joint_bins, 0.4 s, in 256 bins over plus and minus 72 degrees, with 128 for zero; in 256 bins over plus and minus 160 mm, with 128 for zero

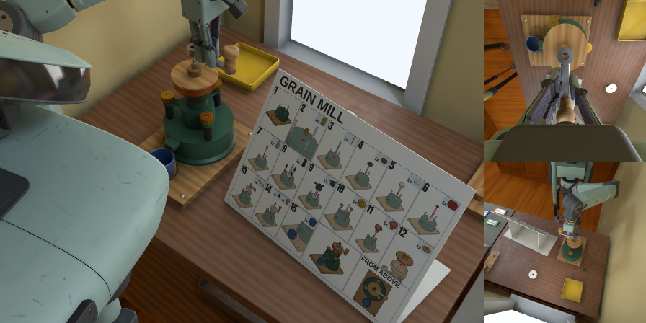R joints -59 118 70 96 59 105 55, 674 26 272, 0 1 -100, 98 -20 -1, 14. Torso joints 610. Base. Camera -171 -456 1004, 61 30 -73, 43 -90 -1

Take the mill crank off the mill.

130 129 128 122 128 130 131 17 128 128 128 128
